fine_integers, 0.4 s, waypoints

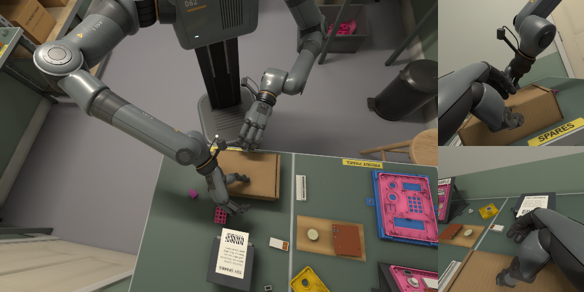R 655 -52 886, 23 71 -67, 94 -35 -4, 63, tips 12 1 123, 27 80 125, 6 80 125, -16 80 121. L 483 -17 890, 46 -56 -69, -70 26 -67, 37, tips 17 -20 124, 26 -73 124, 6 -75 125, -15 -76 121. Base. Camera 743 -70 1523, -38 -4 -92, 22 97 -13
65546,-5239,88630,-20603,-13983,-8815,6275,1194,82,12327,2656,7987,12454,560,8028,12451,-1556,8022,12122,48305,-1698,88976,-14196,23975,-11761,3736,1715,-1993,12389,2592,-7308,12438,560,-7450,12472,-1519,-7602,12098,0,0,0

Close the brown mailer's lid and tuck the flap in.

65490,-5273,88249,-20626,-14086,-8839,4606,1062,948,12296,2639,8011,12455,560,7985,12460,-1538,7972,12124,48294,-1657,88953,-14185,23990,-11766,3710,1729,-2003,12391,2590,-7316,12436,560,-7387,12441,-1515,-7360,12094,-1,1,-3
